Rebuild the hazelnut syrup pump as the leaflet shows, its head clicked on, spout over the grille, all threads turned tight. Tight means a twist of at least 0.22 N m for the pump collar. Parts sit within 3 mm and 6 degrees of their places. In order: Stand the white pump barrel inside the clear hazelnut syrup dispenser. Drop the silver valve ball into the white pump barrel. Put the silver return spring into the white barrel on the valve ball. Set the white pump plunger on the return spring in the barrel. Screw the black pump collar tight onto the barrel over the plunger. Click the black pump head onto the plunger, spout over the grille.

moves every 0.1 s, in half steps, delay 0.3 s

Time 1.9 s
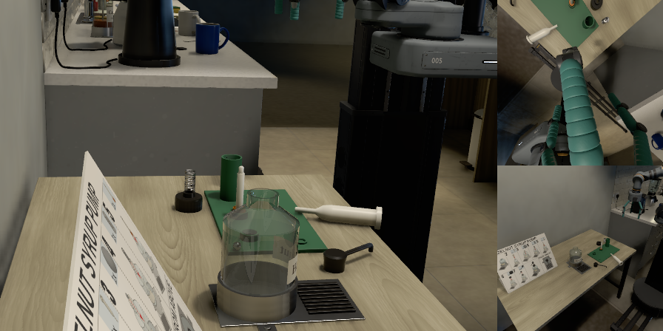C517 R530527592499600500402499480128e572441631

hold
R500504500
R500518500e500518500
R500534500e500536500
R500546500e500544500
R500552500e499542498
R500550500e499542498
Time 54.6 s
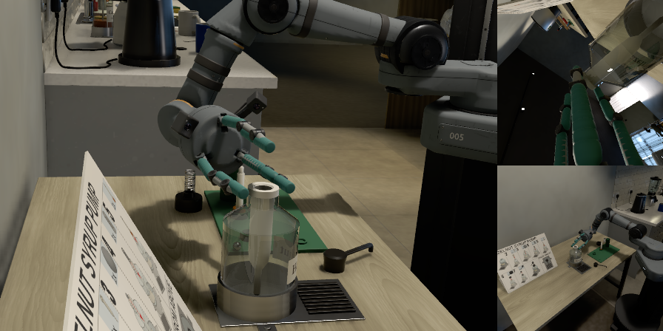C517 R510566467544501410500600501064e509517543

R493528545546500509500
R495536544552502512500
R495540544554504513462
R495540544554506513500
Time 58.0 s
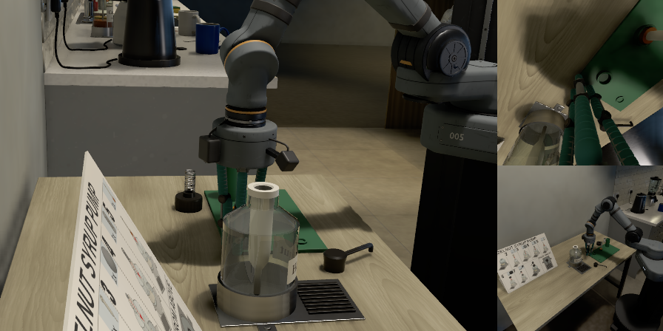C517 R502610505499600500497500600026e533488520

hold
hold
hold
hold
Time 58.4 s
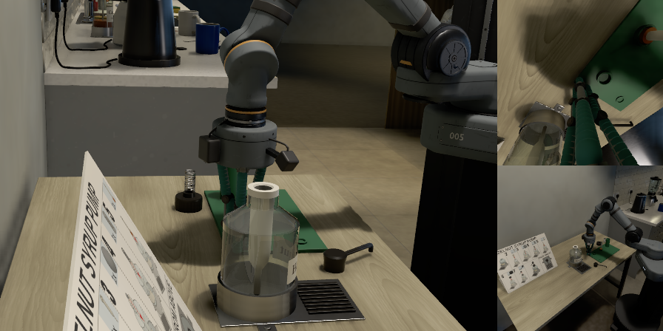C517 R502610505499600500497500600013e533488520

R500490500
R502472499
R501446494
R502424489
R505412478
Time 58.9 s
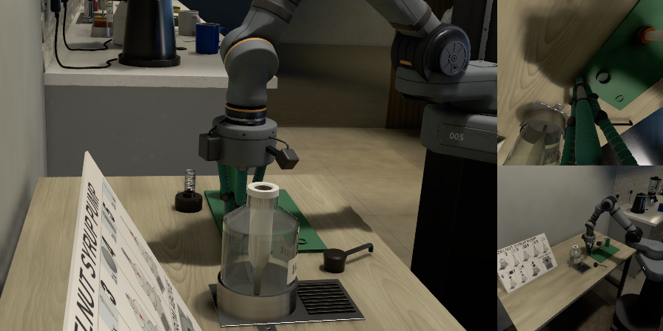C517 R502607505498600500497500600013e534486521

R508410464
R509412451
R511420443
R515426434501498497500
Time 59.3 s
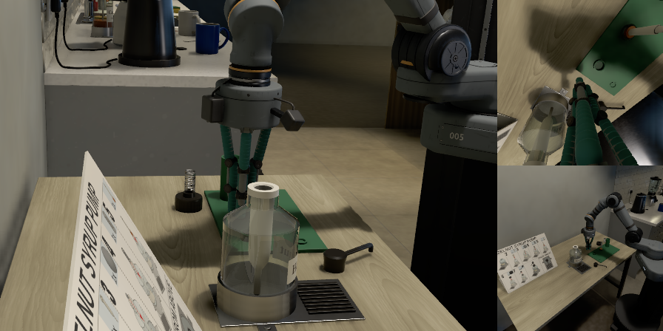C517 R503589500498600500498500600013e544478523

R517432425
R518440420
R518444417
R518456420
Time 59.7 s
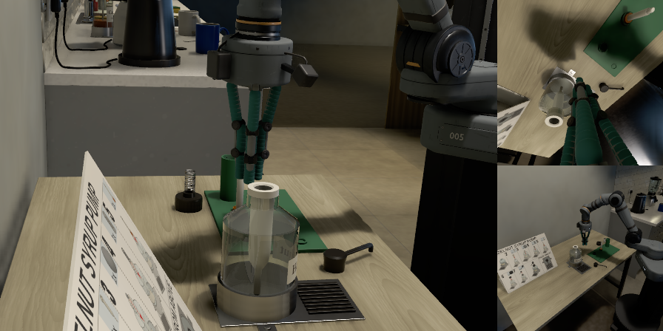C517 R506572486499600500497500600013e550475518

R517472425
R513494442
R507512467
R503518486
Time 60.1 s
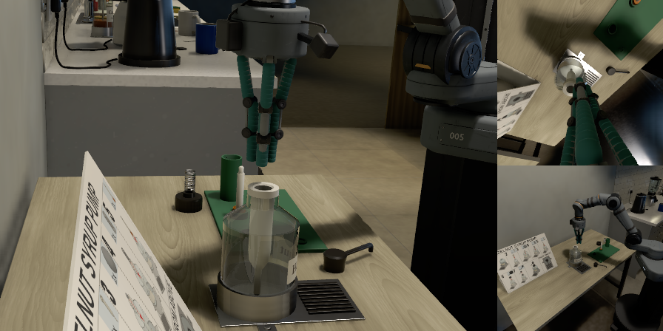C517 R510562469499600501497499600013e552478509

R500510496
R499504498
hold
R500500500
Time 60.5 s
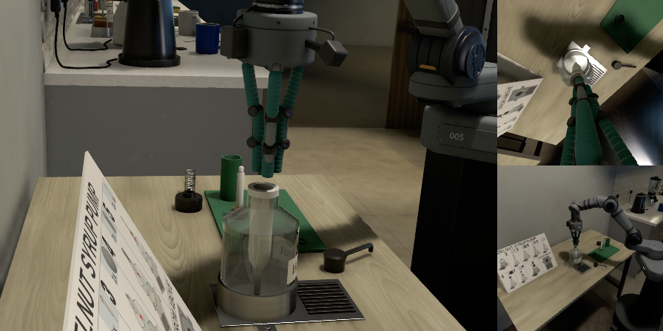C517 R511564465499600500497499600013e552480505

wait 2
R500508500
R497516499499500498500
R496518500
R496514500
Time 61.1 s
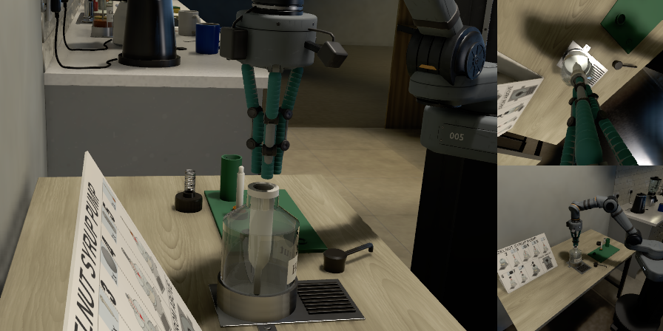C517 R511565464499600500497500600013e552481505

hold
R500502500500500500510
R500500500500500500509
hold
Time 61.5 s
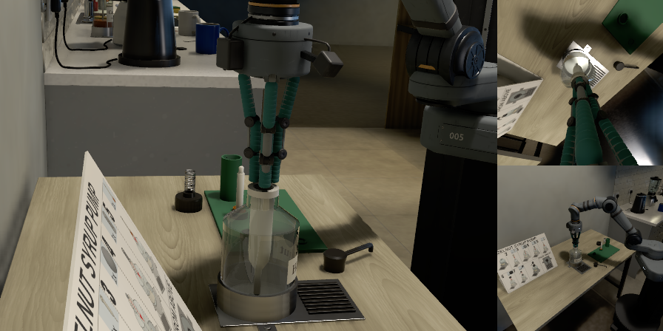C517 R510568465500600500497500600013e551482505

hold
hold
hold
hold
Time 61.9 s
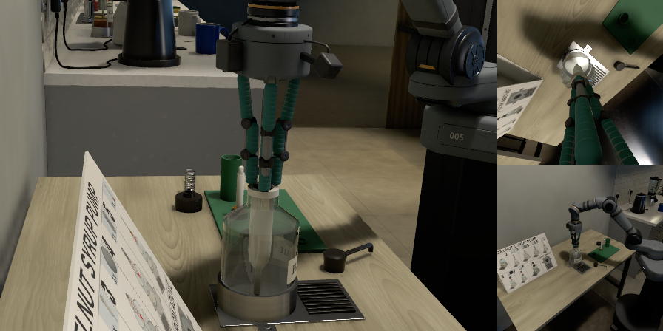C517 R510568465500600500497500600022e551482505

hold
hold
R499486506
R495474518
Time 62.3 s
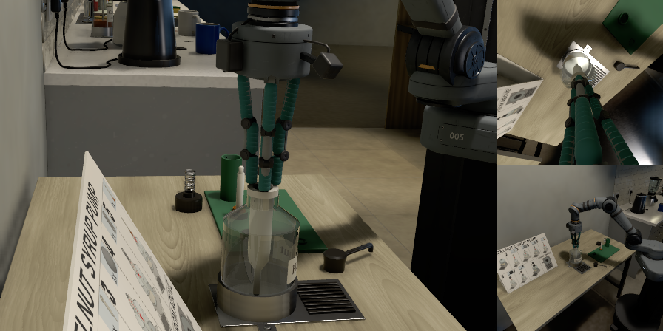C517 R510568465500600500497500600022e551482505

R486478545
R478490573500500500516
R471502592
R470512598e484482565
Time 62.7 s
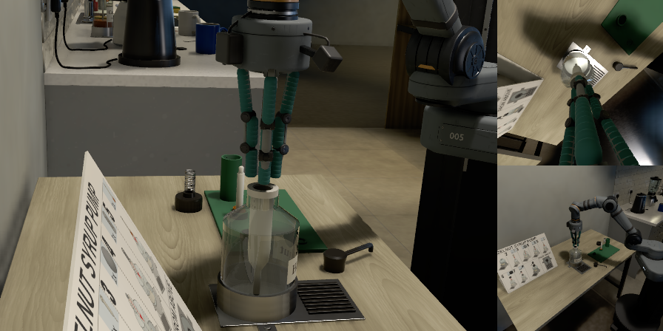C517 R510565467500600500497500600022e551479509

R471518599
R469522600
R470522598
R471524597
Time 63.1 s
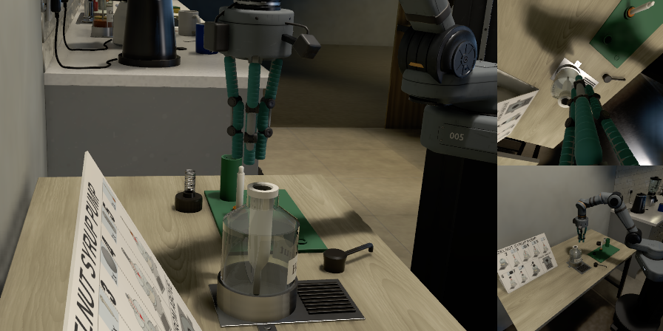C517 R504566487499600500497500600025e549475522

R470526598
R470528598
R470528598
R471528599501500502500
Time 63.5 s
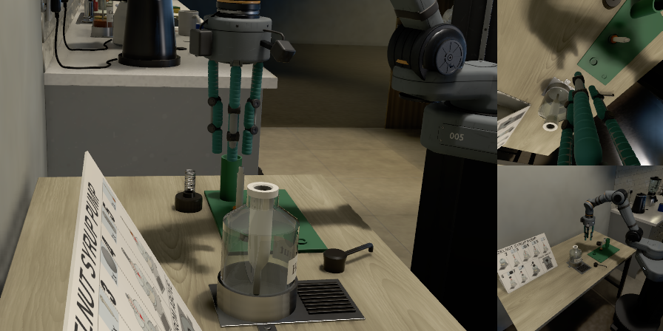C517 R497571509500600500497500600038e545474534

R471528597
R470528598
R470530598
R468532599
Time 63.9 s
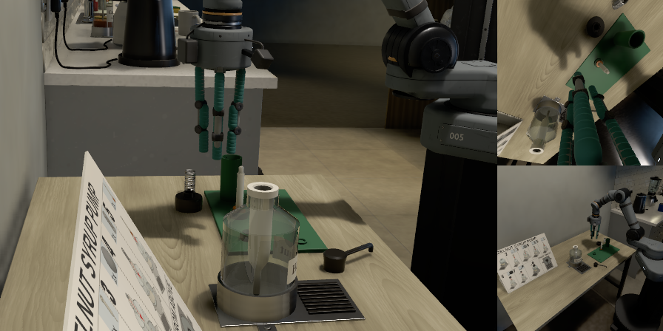C517 R491578531499600500497500600038e539475545

R471532597
R471532597
R473534591
R474534583
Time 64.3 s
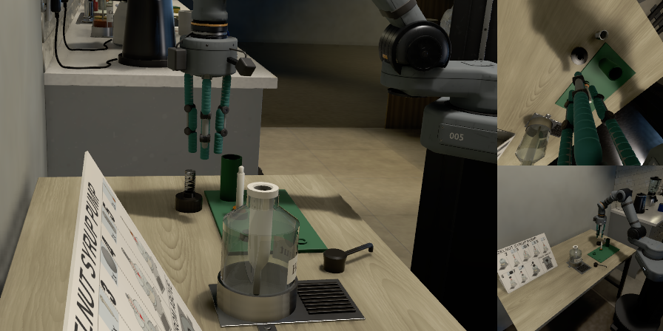C517 R484584552500600500496500600038e532479557

R483528558
R489520535
R494512516
hold
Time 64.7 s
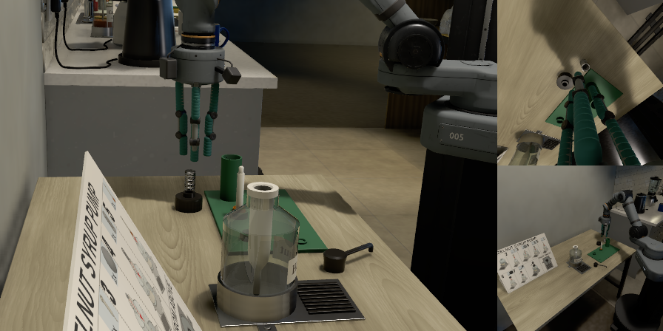C517 R478592571500600500497500600038e525484568

hold
R500500500
hold
hold
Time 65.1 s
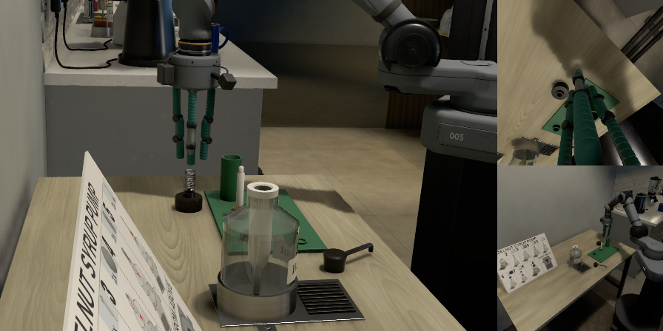C517 R477594575499600500497500600038e524485570

R500512500
R498524501
R497532499
R497532499
R500526500
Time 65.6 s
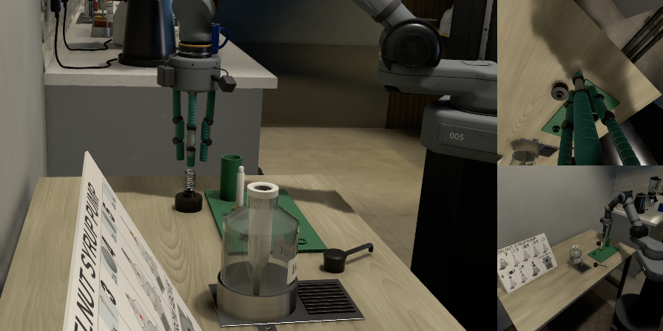C517 R477597575499600500497500600038e523487570

R500518500
R500510500
hold
hold
